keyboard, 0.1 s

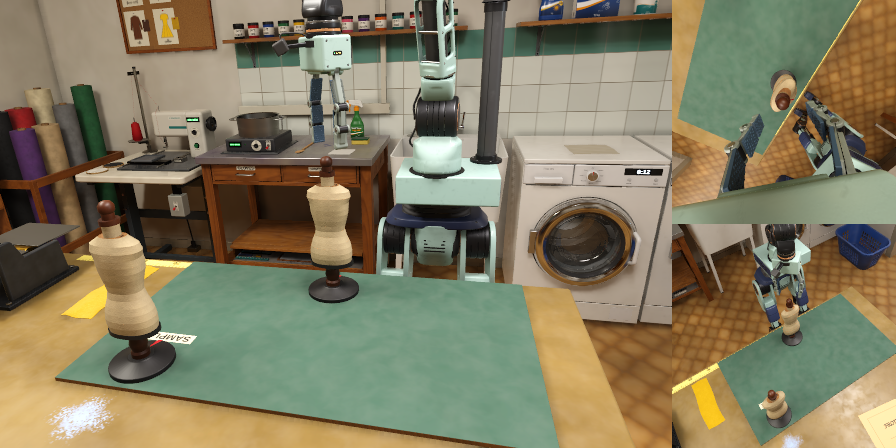R -23 168 919, 0 100 0, -51 0 86, 76. Base. Camera 517, -2 36 93, 100 5 0

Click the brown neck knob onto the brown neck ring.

> d9 r14 w5 z10
